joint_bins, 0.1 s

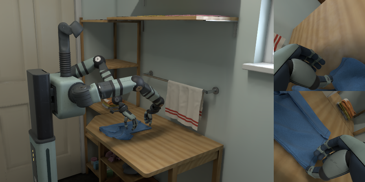R joints 106 17 28 65 -8 -46 -90, 580 -114 52, 0 -1 -100, 3 100 -1, 25, tips 13 20 105, 18 58 105, 4 58 105, -11 58 102. L joints 119 -14 49 103 20 13 -29, 405 -151 65, 0 1 -100, -58 81 1, 25, tips 13 -20 105, 17 -58 106, 4 -58 105, -11 -59 102. Torso joints 670. Base. Camera -462 -1492 726, 55 80 -25, 83 -56 1

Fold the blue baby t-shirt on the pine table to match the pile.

127 128 128 128 128 129 128 79 128 128 128 128 128 128 128 128 128 128 128 128 122 128 132 124 133 129 124 79 128 128 128 128 128 128 128 128 128 128 128 128 128 128 128 128
